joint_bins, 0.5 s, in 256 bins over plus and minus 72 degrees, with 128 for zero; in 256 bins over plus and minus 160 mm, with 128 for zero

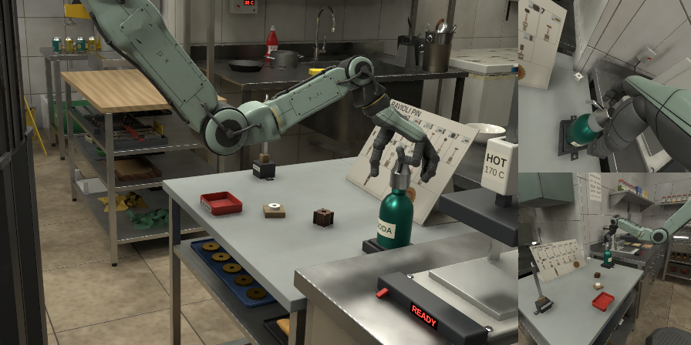R joints -21 32 81 -20 -82 32, 747 197 216, 0 0 -100, 97 -23 0, 96, tips 19 -2 148, 31 114 150, 8 114 150, -13 48 80. Torso joints 753. Base. Camera 256 -1158 663, 11 94 -31, 99 -10 4

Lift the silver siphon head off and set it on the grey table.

128 128 128 128 128 128 169 128 138 128 128 118 128 128 119 128 128 128 128 128 128 128 128
